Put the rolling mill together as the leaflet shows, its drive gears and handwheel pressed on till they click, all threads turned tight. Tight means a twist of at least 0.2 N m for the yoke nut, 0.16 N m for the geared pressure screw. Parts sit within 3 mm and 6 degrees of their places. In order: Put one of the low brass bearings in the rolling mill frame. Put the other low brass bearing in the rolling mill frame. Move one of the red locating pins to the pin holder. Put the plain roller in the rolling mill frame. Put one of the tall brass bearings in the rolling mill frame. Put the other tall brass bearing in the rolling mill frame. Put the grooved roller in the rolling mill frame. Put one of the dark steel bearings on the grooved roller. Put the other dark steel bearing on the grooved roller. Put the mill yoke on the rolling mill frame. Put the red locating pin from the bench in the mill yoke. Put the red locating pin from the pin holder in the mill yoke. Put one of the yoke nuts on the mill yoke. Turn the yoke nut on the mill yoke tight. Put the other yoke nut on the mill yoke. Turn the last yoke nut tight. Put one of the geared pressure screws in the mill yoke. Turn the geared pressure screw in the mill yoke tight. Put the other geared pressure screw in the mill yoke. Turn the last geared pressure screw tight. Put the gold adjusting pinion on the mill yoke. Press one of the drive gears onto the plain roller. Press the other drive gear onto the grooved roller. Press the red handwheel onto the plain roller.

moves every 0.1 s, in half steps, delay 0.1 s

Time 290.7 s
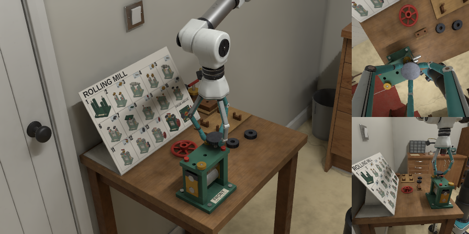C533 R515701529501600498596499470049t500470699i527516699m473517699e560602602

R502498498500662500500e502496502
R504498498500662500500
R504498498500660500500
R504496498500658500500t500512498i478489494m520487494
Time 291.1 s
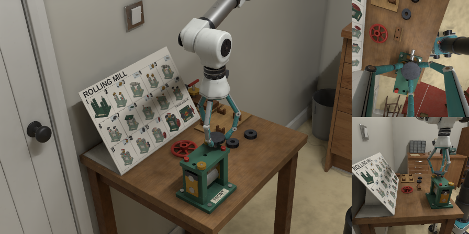C533 R516701529499600498539499408049t500470699i528516699m474517699e560602602

R502496498500632500500
R502498498500596500500
R502498498500556500500
R502498498500528500500
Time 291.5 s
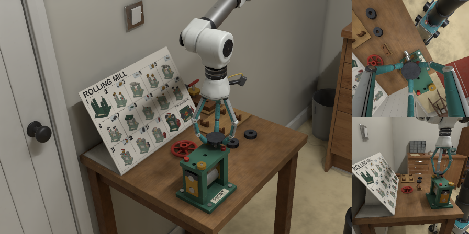C533 R516701529498600499473499404050t500470699i528516699m474517699e560602602

hold
hold
hold
hold
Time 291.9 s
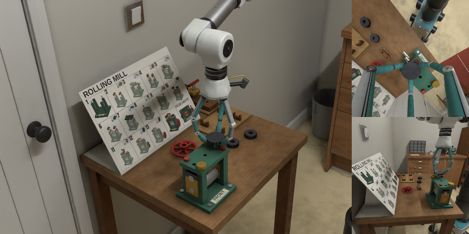C533 R516701529498600500465499406050t500470699i528516699m473517699e560602602

R500498498500498500500t500510498i481491495m517489495
R500498498500496500500t500504499i492496498m507495498
R500498498500490500500t500499500i501500500m499500500
R500498498500478500500t500499500i501500500m499501500
R500498498502454500500t500498500i501500500m499501500e498494498
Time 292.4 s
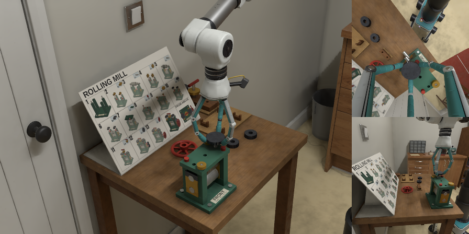C533 R516701529498600499468499405053t500469699i529517699m472517699e560602602

R502498496502426500500t500498500i501500500m498501500
R502498496502392498500t500495500i503502500m496502500
R500496494502366498500t500495500i504502500m496502500
R500498496502350498500i503502500
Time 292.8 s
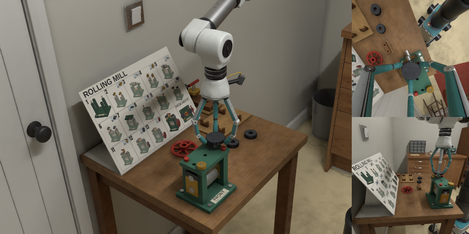C533 R516701529499600500509500400059t500465699i532518699m469519699e560602602

R500498496502340498500t500498500i501500500e498496498
R500498496502338500500
R500498496500336500500
R502498496500336500500
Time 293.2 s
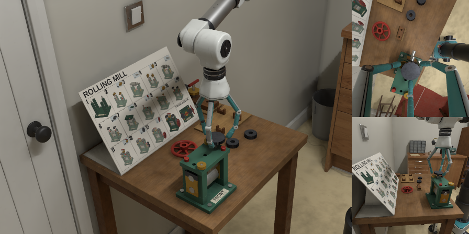C533 R516701529500600500581500441064t500462699i534519699m467520699e559601601

R502498496500336500500
R502498498500336500500
R502498498500336500500e500498500
R502498498500334500500
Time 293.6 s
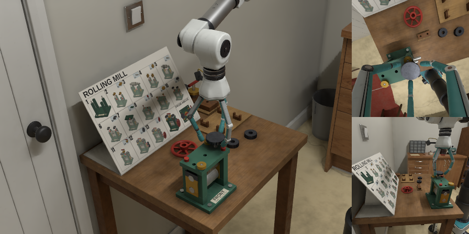C533 R516701529500600500599500514064t500462699i534519699m467520699e559602601

R500498496500334500500
R502498496500334500500
R502498496500336500500e500498500
R502498498500336500500
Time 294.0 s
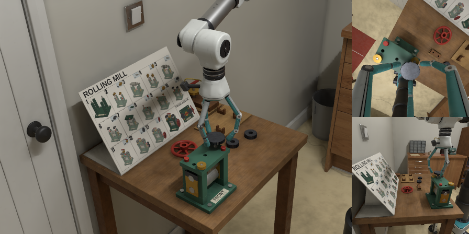C533 R516701529500600500542500591064t500462699i534519699m467520699e559602601

R502498498500336500500
R502498498500336500500
R502498498500336500500
R500498498500336500500e502498502
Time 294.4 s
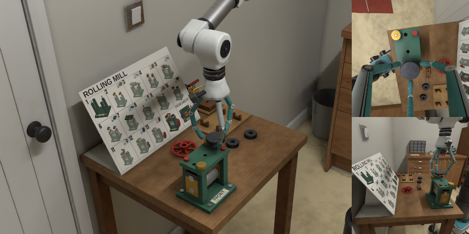C533 R516701529500600500456500590064t500462699i534519699m467520699e559601601

R500498496500336500500
R500498496500336500500
R502500496500336500500
R502498498500336500500
